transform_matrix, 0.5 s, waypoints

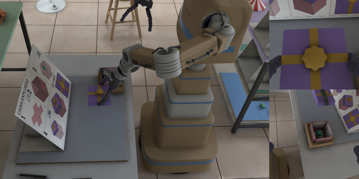R 335 -38 300, 33 65 -68, 94 -27 20, 126, tips 0 -74 146, 0 74 147. L 513 288 139, 57 1 -82, 1 -100 0, 99, tips 0 59 147, 0 -57 147. Base. Camera 457 1239 1203, -7 -67 -73, -100 6 5
right matrix: 0.048 0.942 0.333 0.335 0.707 -0.268 0.654 -0.038 0.705 0.204 -0.679 0.300; gripper: 0.126; thumb: 0.000 -0.074 0.146; index: 0.000 0.074 0.147
left matrix: 0.819 0.013 0.574 0.513 0.011 -1.000 0.006 0.288 0.574 0.002 -0.819 0.139; gripper: 0.099; thumb: 0.000 0.059 0.147; index: 0.000 -0.057 0.147
base: 0.000 0.000 0.000

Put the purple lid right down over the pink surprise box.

right matrix: 0.048 0.942 0.333 0.335 0.706 -0.268 0.655 -0.039 0.706 0.204 -0.678 0.300
left matrix: 0.819 0.002 0.573 0.471 0.003 -1.000 -0.002 0.125 0.573 0.003 -0.819 0.139; gripper: 0.084; thumb: 0.000 0.045 0.147; index: 0.000 -0.034 0.147
